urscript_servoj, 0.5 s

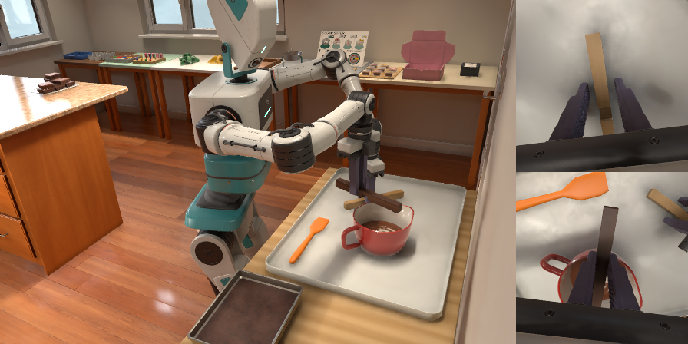R joints 99 41 -89 106 -82 94 -76, 437 -163 161, 0 0 -100, 62 78 0, 17. L joints 107 3 -128 83 -65 58 -85, 468 12 22, 0 0 -100, -48 88 0, 38. Torso joints 371. Base. Camera 426 -1265 762, -22 87 -44, 97 22 -7
servoj([1.7258, 0.7087, -1.5577, 1.8471, -1.4274, 1.6459, -1.3224]) # right
rq_move(221) # right
servoj([1.8655, 0.0512, -2.2313, 1.4464, -1.1282, 1.0093, -1.4769]) # left
rq_move(179) # left
set_torso([0.371])
set_base([0.000, 0.000, 0.0000])

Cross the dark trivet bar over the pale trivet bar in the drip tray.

servoj([1.7256, 0.7068, -1.5585, 1.8467, -1.4286, 1.6457, -1.3211]) # right
rq_move(254) # right
servoj([1.9470, 0.1121, -2.2048, 1.4846, -1.0604, 1.0624, -1.5292]) # left
rq_move(167) # left
set_base([0.000, 0.000, 0.0001])
